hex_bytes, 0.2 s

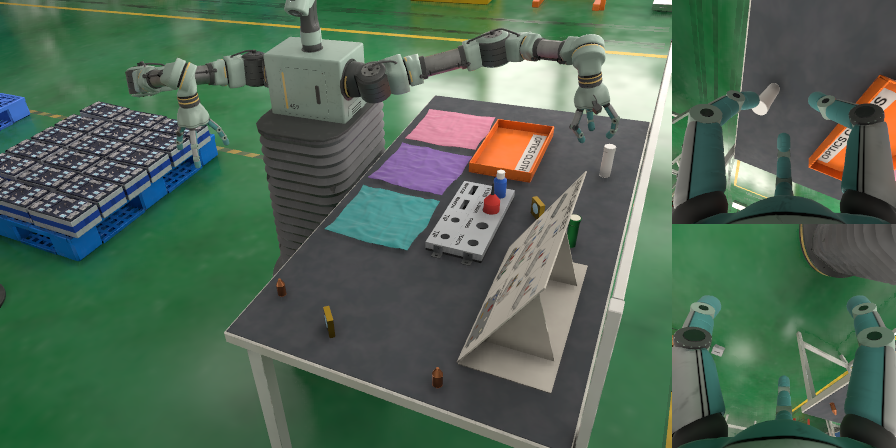R -481 824 1590, 0 100 0, 89 0 -45, 142, tips 0 -82 147, 71 41 147, -71 41 147. L 658 832 1520, 20 98 -5, -92 17 -35, 63, tips 0 40 146, 34 -20 147, -34 -20 147. Base. Camera 990, -5 58 81, 100 9 0

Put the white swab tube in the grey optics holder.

8008008008008008000008008008008008008008008008007C86E093781C81A8BC8E1800800800800800800800800800800800800
